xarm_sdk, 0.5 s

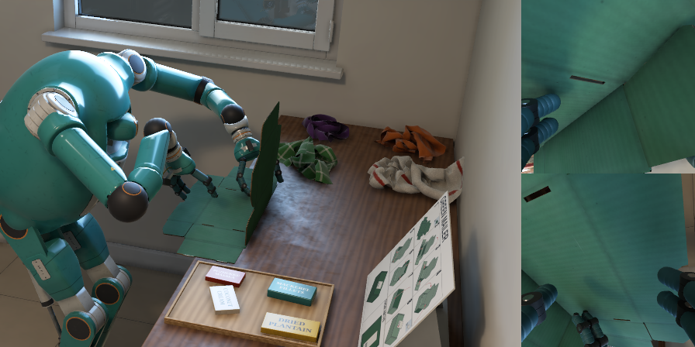R 386 -20 876, 40 34 -85, -90 33 -28, 87, tips 0 -53 146, 12 50 147, -12 51 147. L 540 134 859, 56 -46 -69, 78 57 26, 86, tips 0 53 145, 12 -49 147, -12 -52 147. Base. Camera 914 -1797 1787, -18 89 -41, 97 23 7
right.set_servo_cartesian([386.0, -20.5, 875.9, -161.5, 26.2, -102.0])
right.set_gripper_position(586)
right.move_thumb(0.0, -53.4, 146.1)
right.move_index(11.5, 50.3, 146.9)
right.move_middle(-11.5, 50.9, 147.0)
left.set_servo_cartesian([540.3, 134.3, 858.6, 159.1, 42.5, 111.6])
left.set_gripper_position(577)
left.move_thumb(0.0, 52.5, 144.9)
left.move_index(11.5, -48.6, 146.9)
left.move_middle(-11.5, -51.7, 146.8)
base.move(0.0, 0.0, 0.0)

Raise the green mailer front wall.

right.set_servo_cartesian([350.3, -2.5, 877.7, -152.7, 4.1, -91.2])
right.set_gripper_position(559)
right.move_thumb(0.0, -50.7, 145.7)
right.move_index(11.5, 49.9, 147.0)
right.move_middle(-11.5, 49.6, 147.1)
left.set_servo_cartesian([542.0, 135.5, 844.0, 157.8, 41.3, 111.4])
left.set_gripper_position(637)
left.move_thumb(0.0, 53.4, 145.4)
left.move_index(11.5, -64.9, 145.9)
left.move_middle(-11.5, -52.0, 146.8)
base.move(0.0, -0.1, 0.0)
